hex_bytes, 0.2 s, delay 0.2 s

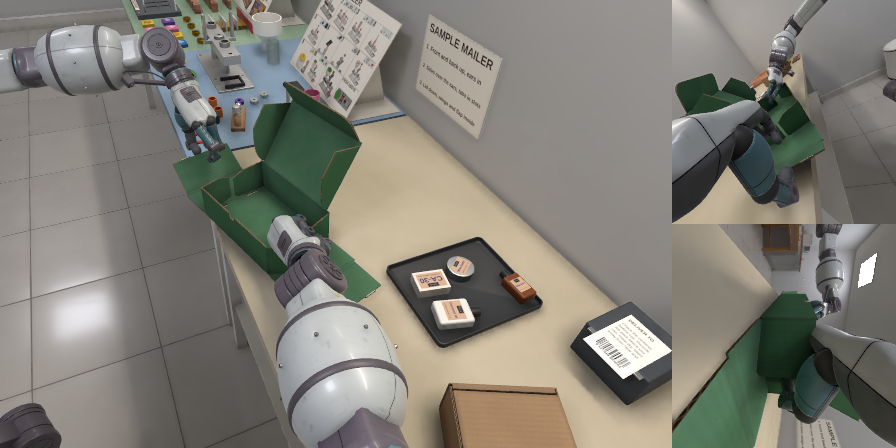R -5 653 675, 46 51 73, -78 -16 60, 0, tips 21 47 133, 28 65 135, 9 56 78. L -263 638 898, 16 97 -17, -66 23 71, 28, tips 25 -25 133, 25 -90 135, 9 -55 93. Base. Camera 690, 4 68 74, 100 -6 0

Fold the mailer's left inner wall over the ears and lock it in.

800800800800800800FFF80080080080080080080080080080B72A81B8C980C7FACC5800800800800800800800800800800800800
